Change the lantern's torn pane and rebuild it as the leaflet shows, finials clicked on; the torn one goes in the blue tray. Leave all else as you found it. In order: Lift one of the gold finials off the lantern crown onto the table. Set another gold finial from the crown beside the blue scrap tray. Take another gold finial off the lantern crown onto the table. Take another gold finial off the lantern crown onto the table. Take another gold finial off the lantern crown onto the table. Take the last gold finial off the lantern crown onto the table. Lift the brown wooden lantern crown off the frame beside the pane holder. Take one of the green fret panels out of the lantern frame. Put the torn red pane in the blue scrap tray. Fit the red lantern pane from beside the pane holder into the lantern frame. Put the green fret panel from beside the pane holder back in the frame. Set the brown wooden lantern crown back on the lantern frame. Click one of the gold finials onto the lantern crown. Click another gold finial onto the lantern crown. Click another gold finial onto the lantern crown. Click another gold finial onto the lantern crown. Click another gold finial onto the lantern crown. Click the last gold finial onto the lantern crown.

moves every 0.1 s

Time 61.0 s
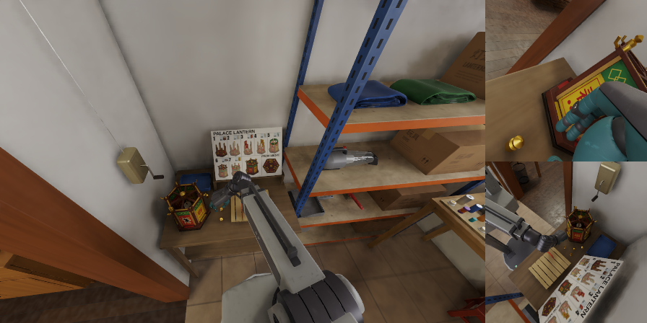C544 R467694365488599512408493463028t515526622i524570624m506569622r492530575l482532567e506640350

R497454527509504510500l500501502
R496454528508504509500r500501502l500500503
R494455527506504508500l500500503
R492455527504505507500l500500502
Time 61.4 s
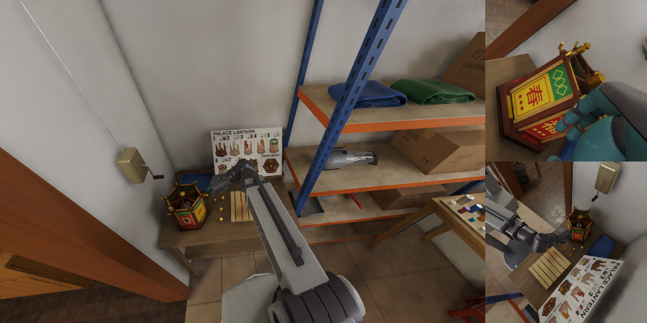C544 R465676375478595522407486466027t515526622i524569623m506569622r491531578l482532569e509627354

R488456526503505506500
R481458523502504505500
R470470510500504503500
R460483496498504501500
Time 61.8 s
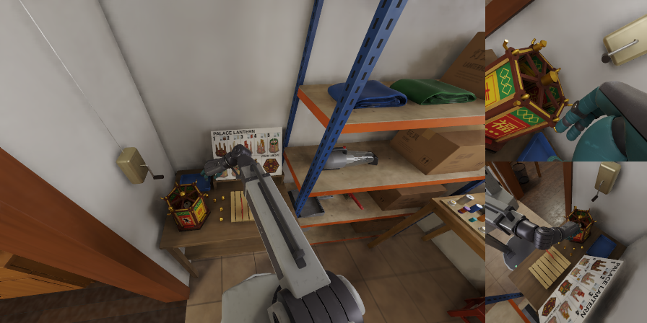C544 R458658385473592527406481471027t515526622i524569623m506569622r491531579l482532570e503616359

R457494480496504499500
R459498470495505498500
R461499463494505496500
R464499461492504495500
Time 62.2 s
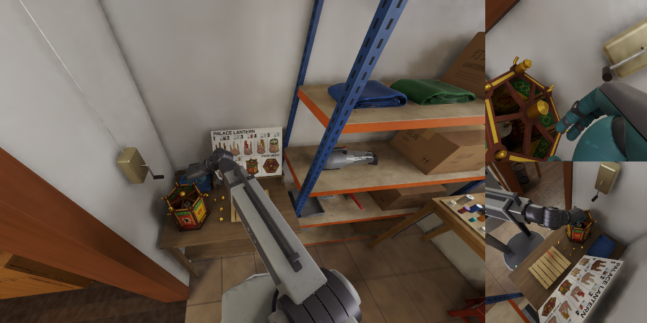C544 R438656373479595522403483480027t515526622i524569623m506569622r491531579l482532570e488613349

R465499461491504494500
R466500461490504493500
R467502461490504491500
R469504464490504491500
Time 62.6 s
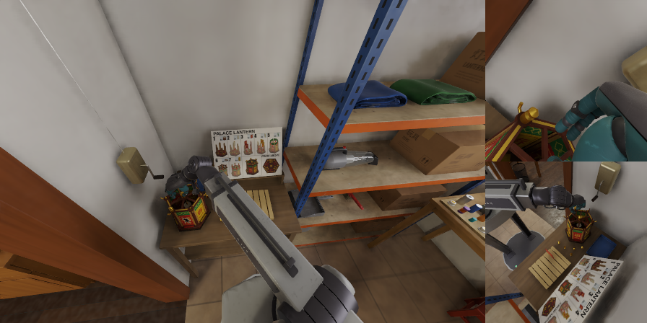C544 R424656355491599510401492488027t515526622i524569623m506569622r491531579l482532570e472610338

R478509475491503493500
R487514486493502495500
R495510495496501497500
R500503499
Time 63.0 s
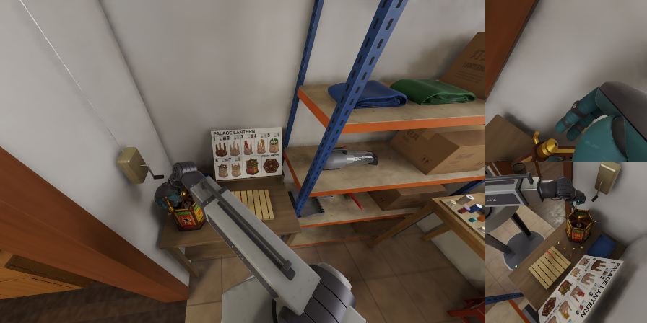C544 R417661347500600501400500492027t515526622i524569623m506569622r491531579l482532570e463612335

hold
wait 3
R501500502
hold
R501499502
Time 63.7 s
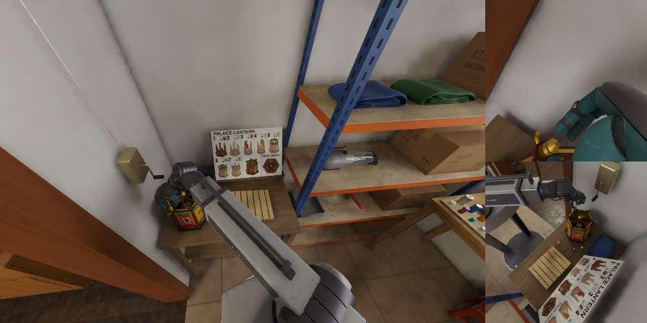C544 R417661347500600500400500492027t515526622i524569623m506569622r491531579l482532570e463612335

hold
hold
hold
R500509502t500504500i500495500m500498501
R500517502499500500500t500506500i500493500m500497501
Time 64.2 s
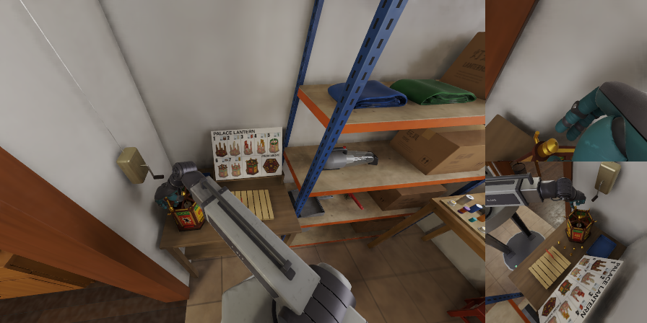C544 R417661347500600500400500492027t515526622i524569623m506569622r491531579l482532570e462613336

R500517502i500493499m500496500
R501511501t500505500i500494499m501495500
R501505501t500505500i500499500m501495500
Rt500505500i499501500m500495500
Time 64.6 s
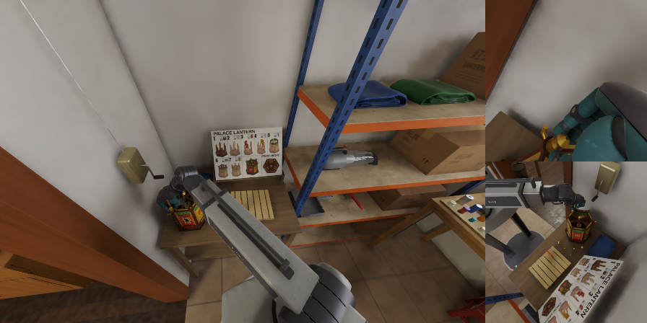C544 R417667347500600500400500492015t515533622i524562623m506563623r491531579l482532570e462617336

Rt500504500m500495500
Rt500501499i499498499m500499499
Rt501509496i499492498m500496498r500499497l501500499
Rt502517492i499488497m499493496r500499496l501499496
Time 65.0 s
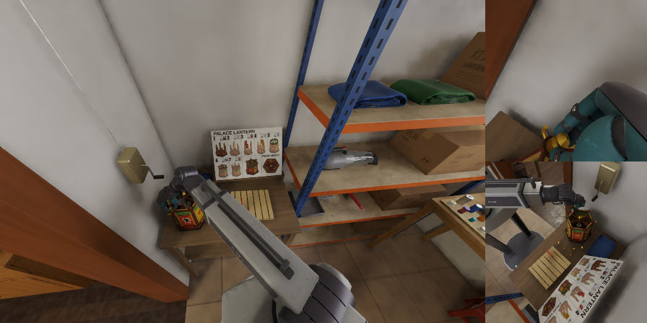C544 R417667347500600500400500492009t515537622i523563623m507559622r491531578l482532570e462617336

Rt502520491i498487497m499491496r500499496l502499496
Rr500499496l502499496
Rt502519491i498486496m500496498r500499496l502500496
Rt503521491i498486496r500499496l501499496
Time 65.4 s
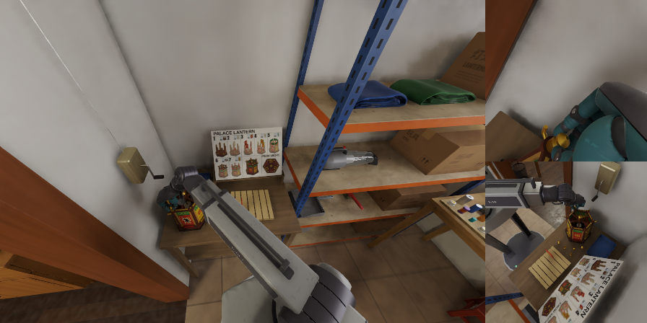C544 R417667347500600500400500492005t515538621i524561623m506555620r492530574l484531564e462617336

Rt503521490m500496498r500499496l501499496
R501499501t503522489i497485495m500495498r500499496l500499496
R501498501t503524488i497484495m500494497r500499496
R501495501t503525487i497483495m499493497r500499496
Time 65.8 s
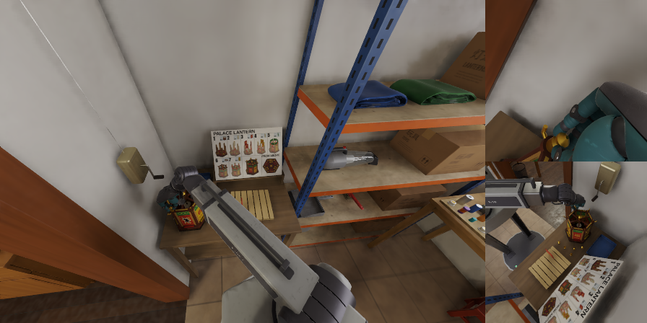C544 R417667347500600500400500492004t515539621i525561623m506555621r492529569l484530559e462617336

R501492501t503526486i496482494r500499496l500501499
R501489501t504525487r500500496l500501499
R501487501t505522489i496485495m500496498l500501499
R501485501t505521490i497483495m501497499r500500497
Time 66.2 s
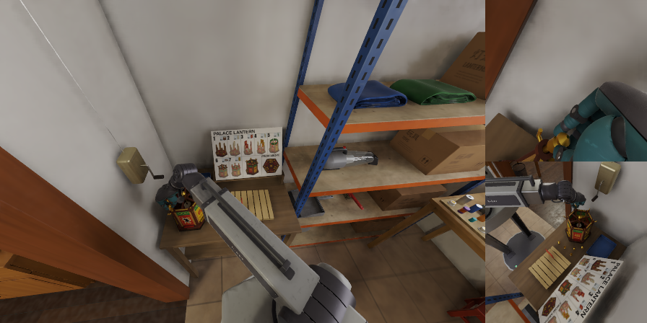C544 R417663347500600500400500492003t514540621i524562623m505553620r492528566l483531557e462614336

R501490501t505520490r500500497
Rt504521489i497482494
Rt504520490i497485495r500501498
Rt504519491i497486496m500498499
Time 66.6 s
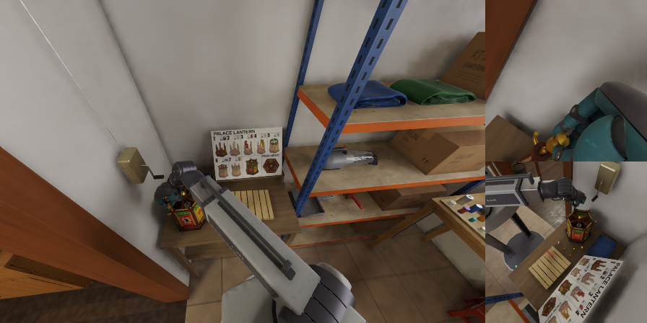C544 R417660347500600500400500492003t515540621i525562623m506553620r492528564l483531557e462612336

R502499503500500501500t503518492m500499499
R509499512502499503500t503517492i497484495
R518500522504498504500t503516493
R526500533506496506500t503515493m500499500
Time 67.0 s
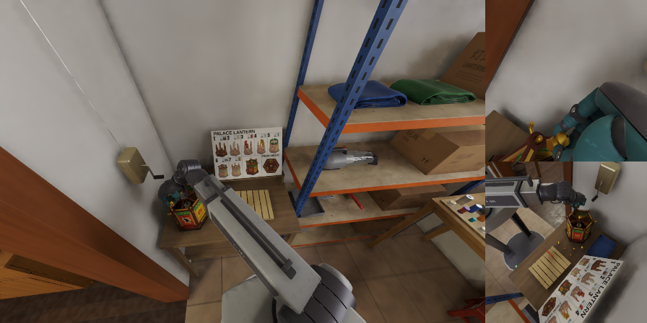C544 R421660352497600503401497490003t515540621i525562623m506554620r492529564l483531557e467612339

R531500540508495508500
R534500544508495508500
R535501544508495507500
R534501545508495507500i496486496
